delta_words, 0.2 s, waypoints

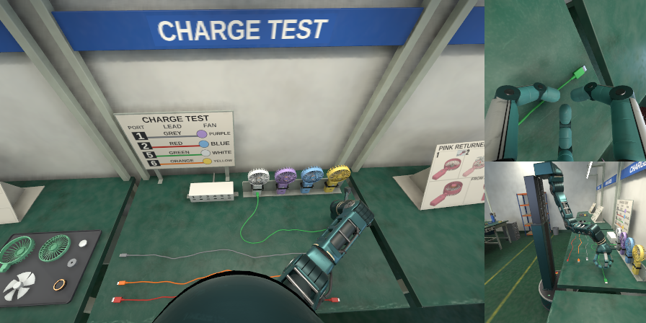R 437 753 342, 53 85 3, 48 -26 -84, 19, tips 0 -18 136, 15 9 137, -16 9 136. Base. Head -3 48. Camera 795, 0 74 67, 100 0 0

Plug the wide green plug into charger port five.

R right 2 down 8 tipaway 0 open 1t500501500i500500500m500500500 B500500500
